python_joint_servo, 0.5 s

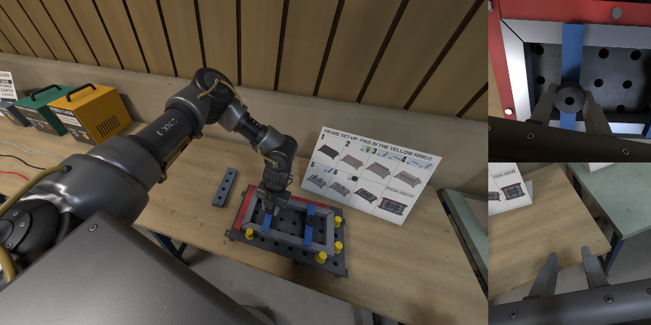R joints 64 101 -123 132 25 -29 -108, 364 -501 184, 79 0 -61, 0 -100 0, 34. L joints 93 13 -125 99 -55 -2 -4, 485 134 102, -1 0 -100, 2 -100 0, 36. Torso joints 830. Base. Camera 120 40 728, 61 35 -71, 50 -87 0
right.servo_j([1.110, 1.756, -2.153, 2.309, 0.429, -0.505, -1.894])
right.gripper.move(0.034)
left.servo_j([1.631, 0.232, -2.186, 1.736, -0.967, -0.029, -0.077])
left.gripper.move(0.036)
torso.move(0.830)
base.move(0.000, 0.000, 0.000)

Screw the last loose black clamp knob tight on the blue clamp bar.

right.servo_j([1.116, 1.758, -2.154, 2.310, 0.422, -0.505, -1.891])
left.servo_j([1.638, 0.231, -2.193, 1.738, -0.959, -0.028, -1.150])
left.gripper.move(0.027)
